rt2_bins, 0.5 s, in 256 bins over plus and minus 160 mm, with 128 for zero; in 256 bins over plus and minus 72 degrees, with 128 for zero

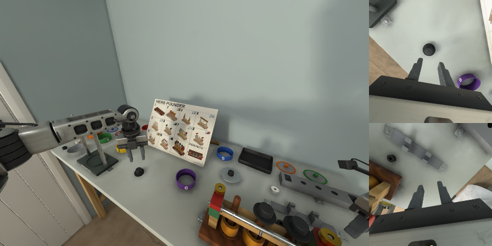R 398 -358 102, 0 0 -100, 51 -86 0, 35. L 485 335 99, -1 0 -100, 50 -87 0, 39. Base. Camera 129 24 477, 87 23 -44, 26 -97 0

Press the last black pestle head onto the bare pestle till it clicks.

0 128 128 128 128 128 128 174 130 134 93 128 128 129 164 128 128 128
